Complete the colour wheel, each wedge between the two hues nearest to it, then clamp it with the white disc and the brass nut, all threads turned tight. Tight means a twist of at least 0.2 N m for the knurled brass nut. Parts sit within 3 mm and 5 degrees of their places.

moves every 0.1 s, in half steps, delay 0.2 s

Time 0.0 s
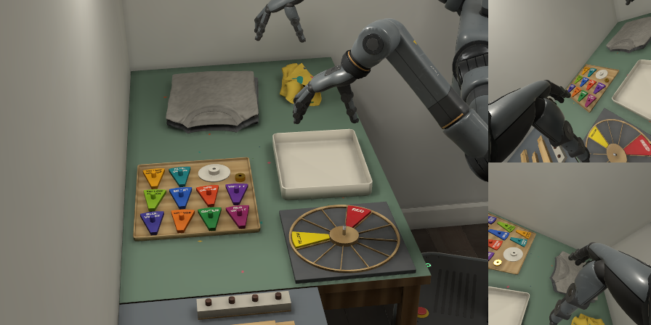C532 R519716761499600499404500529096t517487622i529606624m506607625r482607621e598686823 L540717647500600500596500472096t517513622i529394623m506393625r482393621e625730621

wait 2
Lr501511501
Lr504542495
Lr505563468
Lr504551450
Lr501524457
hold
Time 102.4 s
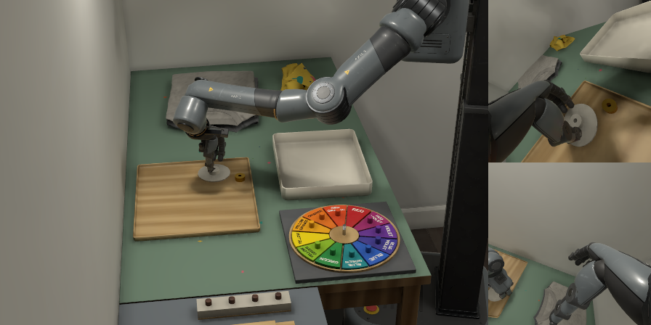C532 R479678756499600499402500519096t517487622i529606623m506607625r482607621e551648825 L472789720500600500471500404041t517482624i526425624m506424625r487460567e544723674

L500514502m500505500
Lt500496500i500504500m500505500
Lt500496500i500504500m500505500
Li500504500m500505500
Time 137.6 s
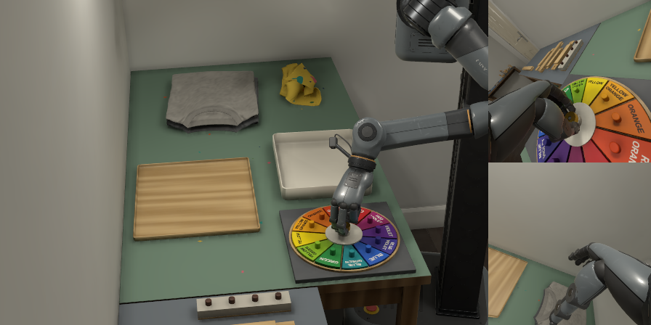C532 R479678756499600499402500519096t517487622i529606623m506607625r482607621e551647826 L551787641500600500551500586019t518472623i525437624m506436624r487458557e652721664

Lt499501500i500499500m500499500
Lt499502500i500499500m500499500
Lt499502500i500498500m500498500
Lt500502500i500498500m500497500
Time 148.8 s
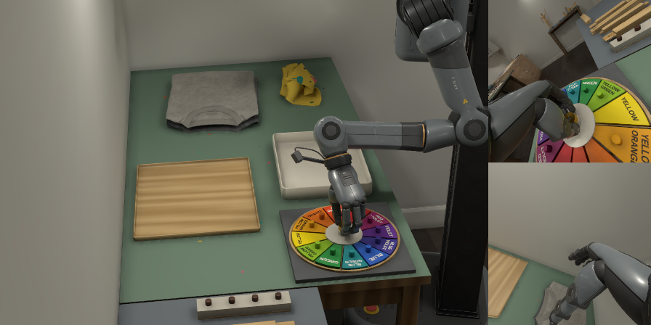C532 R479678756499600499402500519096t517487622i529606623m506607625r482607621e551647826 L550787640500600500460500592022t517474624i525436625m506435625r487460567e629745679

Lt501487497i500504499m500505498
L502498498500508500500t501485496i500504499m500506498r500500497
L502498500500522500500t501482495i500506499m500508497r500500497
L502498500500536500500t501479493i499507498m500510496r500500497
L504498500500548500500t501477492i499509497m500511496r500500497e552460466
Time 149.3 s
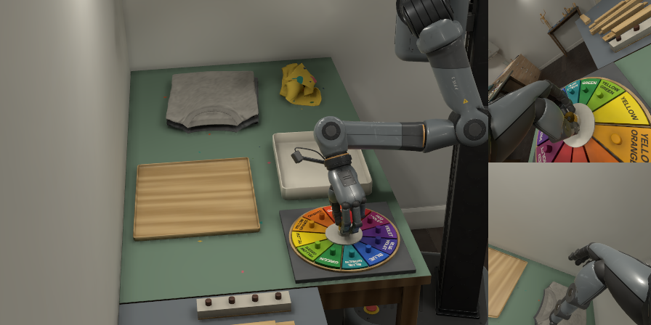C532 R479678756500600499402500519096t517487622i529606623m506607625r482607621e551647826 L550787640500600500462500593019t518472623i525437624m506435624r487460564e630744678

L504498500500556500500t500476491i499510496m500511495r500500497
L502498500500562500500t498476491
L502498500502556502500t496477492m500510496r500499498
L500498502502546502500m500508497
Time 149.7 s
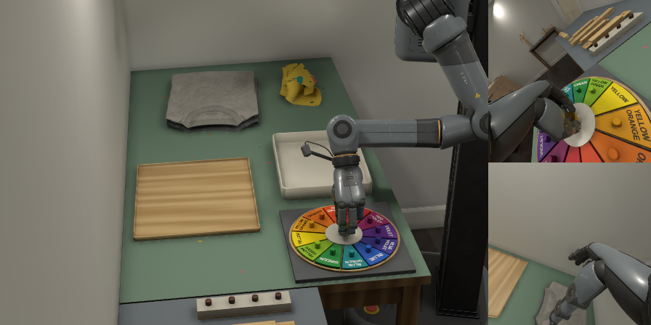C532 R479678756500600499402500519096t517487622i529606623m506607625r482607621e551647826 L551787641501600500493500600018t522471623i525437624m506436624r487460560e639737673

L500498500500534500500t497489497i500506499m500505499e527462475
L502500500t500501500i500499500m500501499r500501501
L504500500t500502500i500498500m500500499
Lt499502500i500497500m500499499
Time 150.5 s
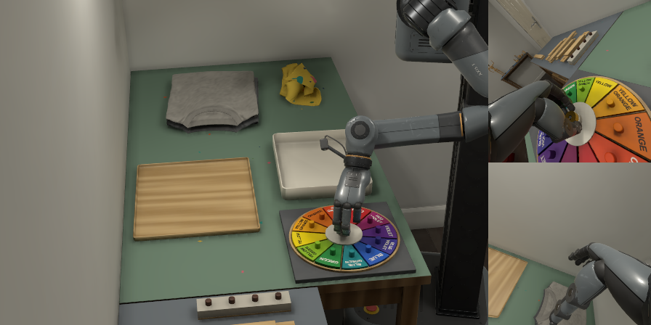C532 R479678756499600499402500519096t517487622i529606623m506607625r482607621e551647825 L551787641500600500528500596024t522474623i525433624m506434624r487460559e648727666

Li500496501r500500505
Lt497501500r500500505
L500498500500488500500m500499500
L498498498500468500500
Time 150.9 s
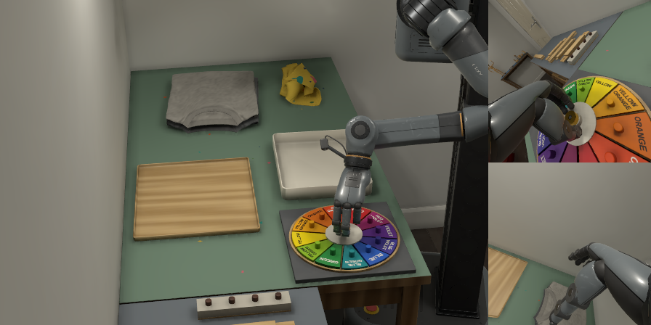C532 R479678756499600499402500519096t517487622i529606623m506607625r482607621e551647825 L551787641500600500528500596035t519480624i526428624m506428624r487460563e648727667

L498500498500446500500
L498500498500430500500e437566541
L498500498500426500500
L498500500500436500500
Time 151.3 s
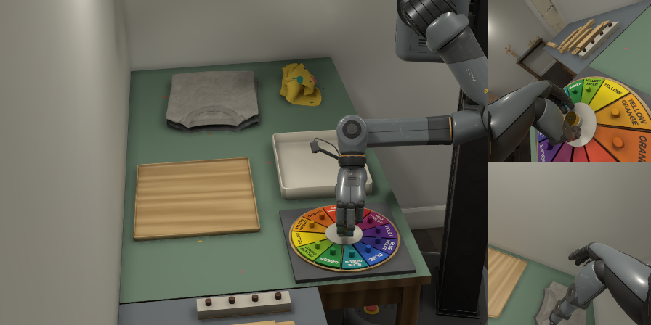C532 R479678756499600499402500519096t517487622i529606623m506607625r482607621e551647825 L551787640500600500500500600036t517479623i526427625m506427624r487460566e643734671

L500500500498456498500
L500500500498480498500
hold
hold
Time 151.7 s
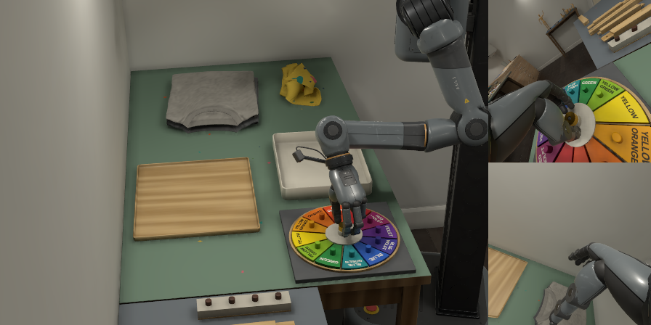C532 R479678756499600499402500519096t517487622i529606623m506607625r482607621e551648825 L551787640500600500461500592036t517479623i526427625m506427624r487460566e630744679

hold
Lt500495500i499506500m500505500
Lt500490500m500511500
Li499506500m500507500
Lt500496500i499506500m500505500
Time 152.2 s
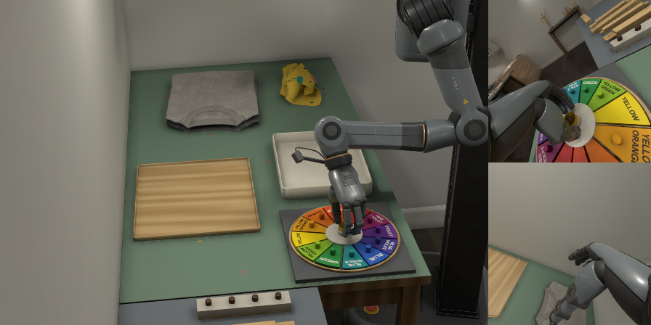C532 R479678756499600499402500519096t517487622i529606623m506607625r482607621e551648825 L551787640500600500460500592034t517479623i526428625m506428624r487460566e629745679

Lt500495499i500503499m500502499
Lt502482494i499508497m500508496r500499498
Lt503472489i499512495m500513493r500500497
Lt502475491i499510497m500512495
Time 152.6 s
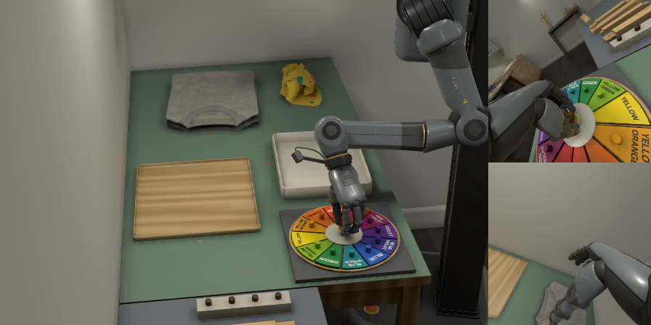C532 R479678756499600499402500519096t517487622i529606623m506607625r482607621e551648825 L550787640500600500460500592022t517473624i525436625m506434625r487460566e629745679

L502498498500508500500t502475491i499511497m500513495r500500497
L502498498500522500500t502474491m500514495r500500497e524482481
L502498498500536500500t502475491r500500497
L502498500500548500500t501477492i499509497m500512495r500500497
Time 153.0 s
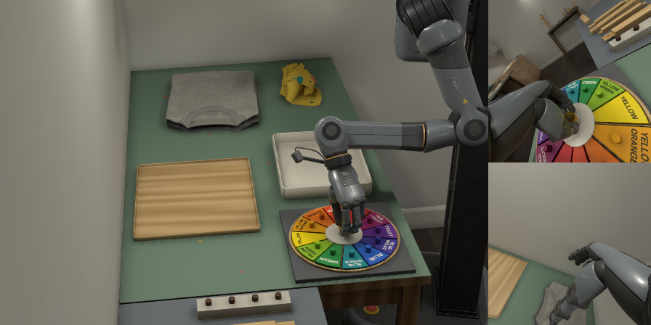C532 R479678756500600499402500519096t517487622i529606623m506607625r482607621e551648825 L550788641500600500463500593018t517471623i525437624m506435624r487460563e630745679

L502498500500556500500t499479493i499508498m500510496
L502498500500560502500t497480494i499507498m500508497r500499497e559442461
L502498500502556502500t495482494m500507497
L500498502502548500500t495483495m500506498
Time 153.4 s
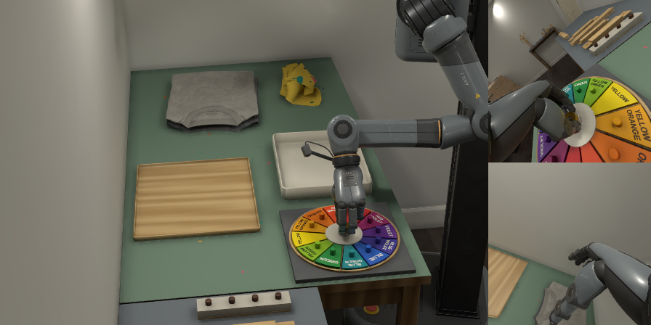C532 R479678756499600499402500519096t517487622i529606623m506607625r482607621e551648825 L551787641501600500494500600018t521472623i525437624m506437624r487460559e639738673

L498498502500534500500t497491498i500505499m500503499
Lt500501500i500501500m500501500r500501501
Li500499500m500500499
L502500500t500502500i500498500m500499500
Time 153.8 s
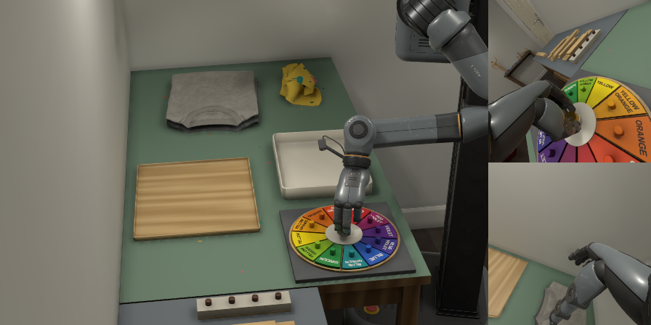C532 R479678756499600499402500519096t517487622i529606623m506607625r482607621e551648825 L551787641500600500526500596019t521472624i525436625m506437624r487459557e648728667

Lt499502500i500498500m500498500
Lt499503500i500497500m500498500
Lt498507500i501492500m500492500r500500503
Lt497505500i501493500r500500505
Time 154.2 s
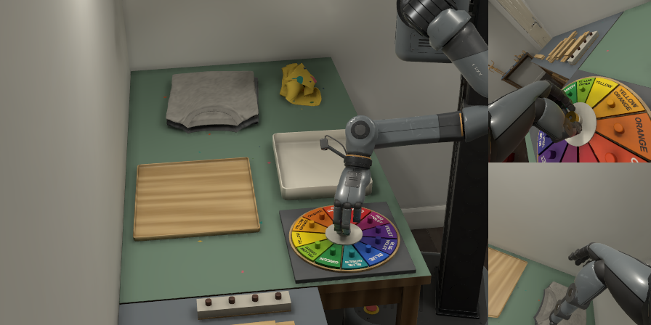C532 R479678756499600499402500519096t517487622i529606623m506607625r482607621e551648825 L551787641500600500528500596024t521474624i525434625m506435624r487460558e648727667

Lt497503500i500496500r500500506
Lr500500505
L500500500500490500500
L498500500500468500500t499500500r500500502
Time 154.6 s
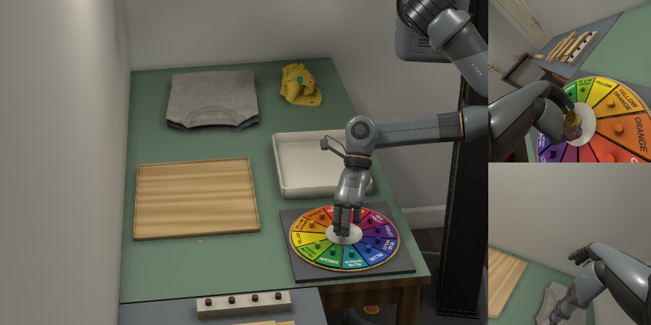C532 R479678756499600499402500519096t517487622i529606623m506607625r482607621e551648825 L551787641500600500528500596036t519480624i526427625m506427624r487460563e648727667

L498500498500446500500e454554531
L498500498500430500500
L498500498500426500500
L498500500500434500500e433550536
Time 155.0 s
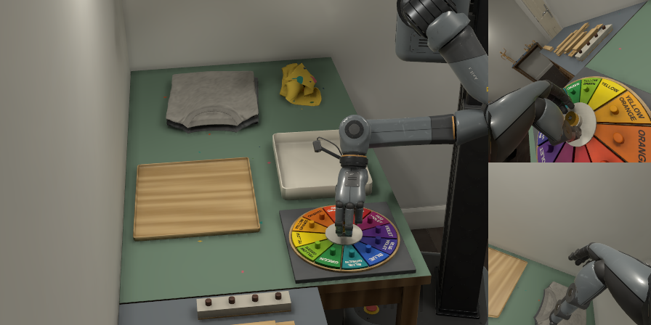C532 R479678756499600499402500519096t517487622i529606623m506607625r482607621e551648825 L551787640500600500507500600037t517480624i526427625m506427624r487460566e643734671

L500498500498456498500
L502498500500480498500
hold
hold
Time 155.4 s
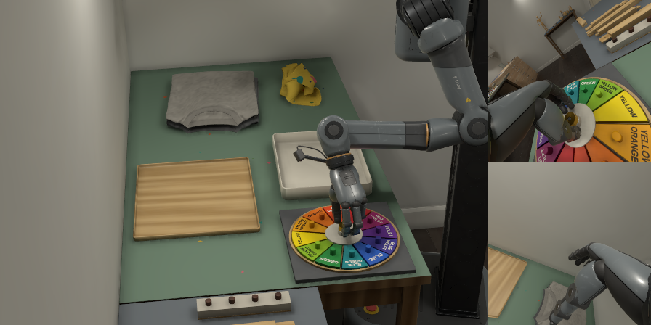C532 R479678756499600499402500519096t517487622i529606623m506607625r482607621e551647826 L550787640500600500463500593037t517480624i526427625m506427624r487460566e631744678

L500500500
Lt500494500i499506500m500505500
Lt500489500m500511500
Lt500495500i499506500m500507500
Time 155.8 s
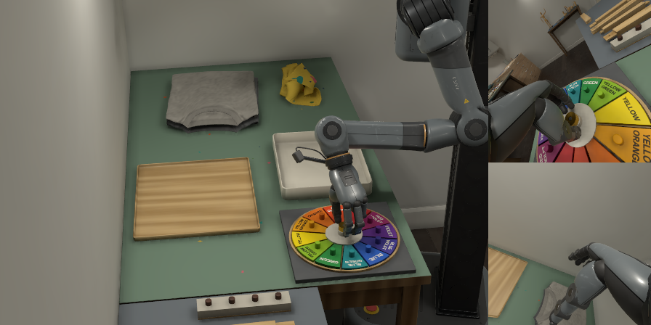C532 R479678756499600499402500519096t517487622i529606623m506607625r482607621e551647826 L551787640500600500460500592036t517480624i526427625m506427624r487460566e630745679

Lt500501500i499506500m500505500
Lt500494498i500503499m500502499
Lt501481494i499508497m500507496r500499498
Lt502472491i499511496m500511495r500500497
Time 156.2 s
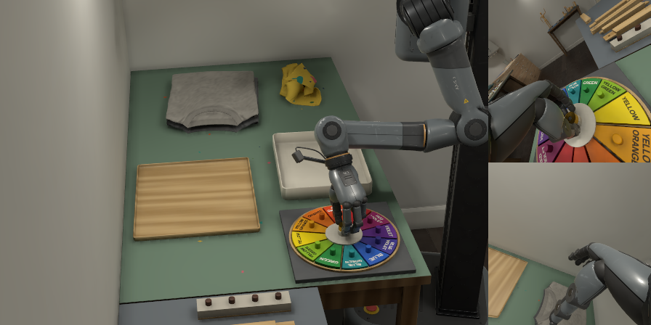C532 R479678756499600499402500519096t517487622i529606623m506607625r482607621e551647826 L551787640500600500460500592024t517475624i525435625m506435625r487460566e630745679

Lm500511495
L500498498498508500500t503471489i499512496m500513494r500500497
L502498498498522500500t503472489r500500497
L502500498500536500500t503474490i499510496m500512495r500500497
L502500498500548500500t501476491i499509497r500500497
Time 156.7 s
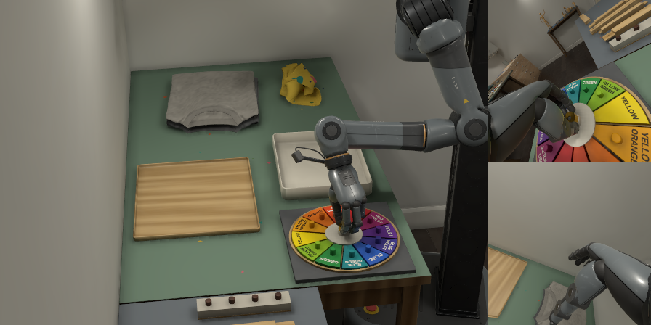C532 R479678756500600499402500519096t517487622i529606623m506607625r482607621e551647826 L550787640500600500461500592019t517471623i525437624m506435624r487460564e630744678

L502498498500556500500t499478492m500510496e557452462
L500500498500560502500i499509497r500499497
L500500500500556502500t497479493m500508497
L500498500500548500500
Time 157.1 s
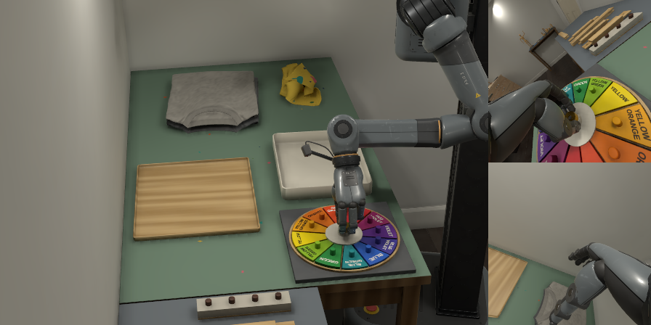C532 R479678756499600499402500519096t517487622i529606623m506607625r482607621e551647826 L551787641501600500494500600018t520471623i525436624m506437624r487460559e639737673

L498500500500534500500t497489497i500505498m500504498
L500500500t499500500i500501500m500501500r500501501
Lt500501500i500498501m500500499
Lt499502500m500499500
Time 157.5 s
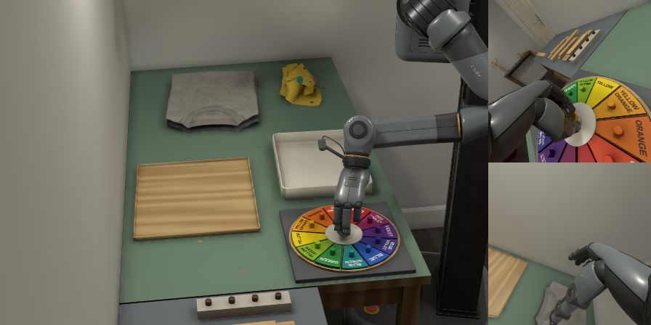C532 R479678756499600499402500519096t517487622i529606623m506607625r482607621e551648825 L551787641500600499526501596018t521471623i525437624m506436624r487459557e648728667

Lt499502500i500498500m500498500
Lt499503500i500497500m500498500
Lt498507500i501492500m500493500r500500503
Lt497506500i501494500r500500505
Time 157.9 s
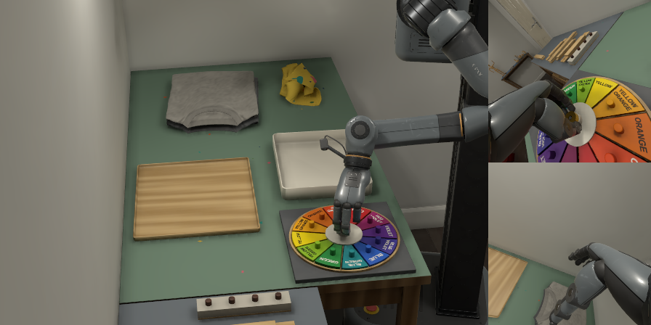C532 R479678756499600499402500519096t517487622i529606623m506607625r482607621e551648825 L551787641500600499528501596022t521474623i525435624m506435624r487460558e648728667

Lt497504500m500495501r500501506
Lt498501500i500499500r500500505
L500500500500490500500e492508499
L500500498500468500500r500499502e474530513
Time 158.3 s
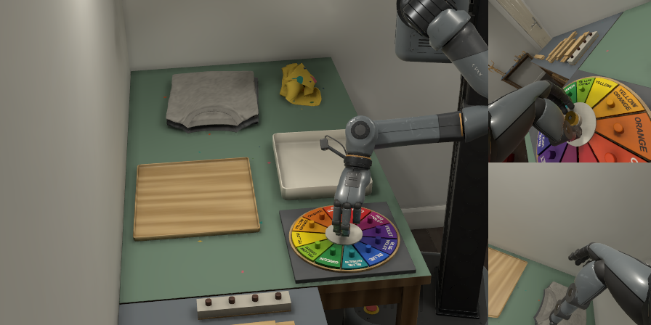C532 R479678756499600499402500519096t517487622i529606623m506607625r482607621e551648825 L551787641500600500528500596035t519480623i526428624m506428624r487460562e648728667

L498500498500446500500t499499500
L496500498500428500500r500500501
L498500500500426500500e428564544
L500498500500436498500
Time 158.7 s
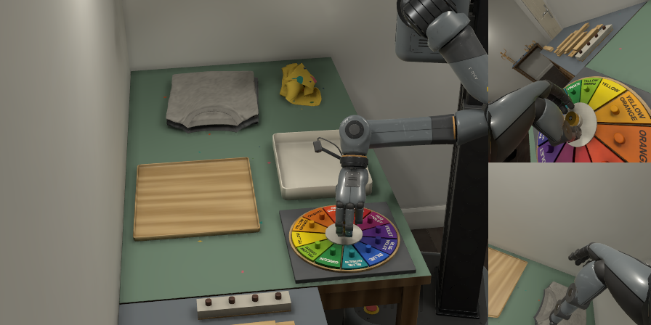C532 R479678756499600499402500519096t517487622i529606623m506607625r482607621e551648825 L551787640500600500507500600036t517480623i526427624m506427625r487460566e643734670

L500498498500456498500
L500500500500480500500
hold
hold
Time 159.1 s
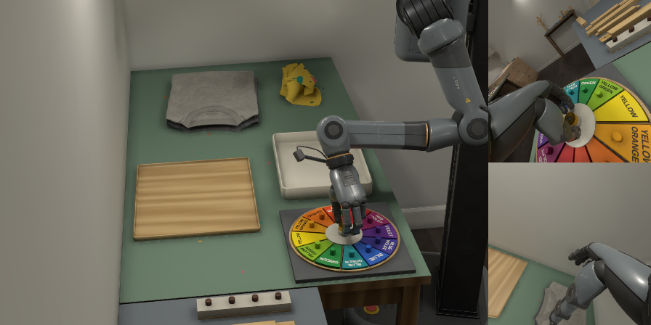C532 R479678756499600499402500519096t517487622i529606623m506607625r482607621e551648825 L550787640500600500465500594036t517479623i526427624m506427625r487460567e630744678

hold
Lt500495500i500505500m500506500
Lt500490500i499510500m500510500
Lt501492499i500503500m500504499r500500499
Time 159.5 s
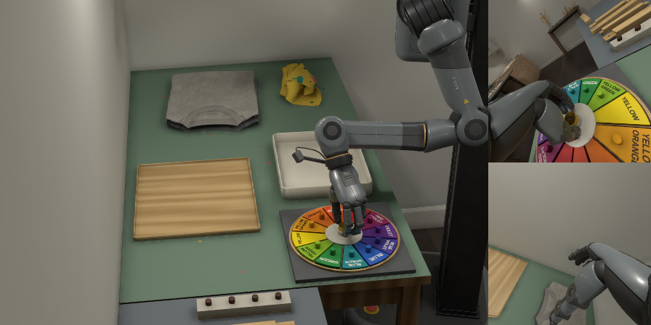C532 R479678756499600499402500519096t517487622i529606623m506607625r482607621e551648825 L551787640500600500460500592035t517479623i526428624m506427625r487460567e630745679

Lt500501500i500501500m500502500r500499500
Li500503500r500500501
Lt501487497i499507499m500507498r500500499
Lt502474492i499513496m500513495r500500497
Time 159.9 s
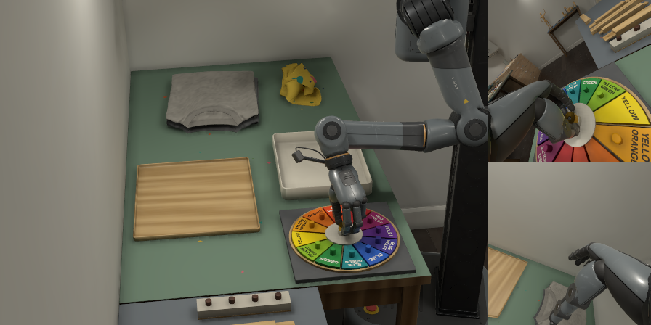C532 R479678756499600499402500519096t517487622i529606623m506607625r482607621e551648825 L550787640500600500461500592025t517475623i525433624m506433625r487459566e630745679

Lt502478494i499509497m500511496
L502498498500506500500r500500497
L502498500500520500500r500500497
L502498500500536500500t502479493m500510496
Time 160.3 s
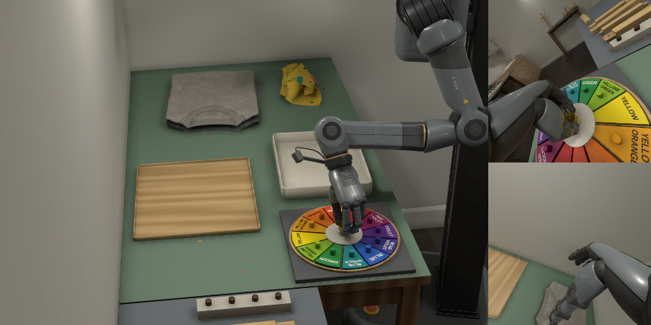C532 R479678756500600499402500519096t517487622i529606623m506607625r482607621e551648825 L550787640500600500461500592019t517472623i525438624m506436624r487459564e630745679

L502500500500550500500t501478492i499508497m500511495r500500497e550460466
L502500500500558500500t500477492i499509497
L502498500500560500500t498478493r500500497
L500498500500554500500t496479493
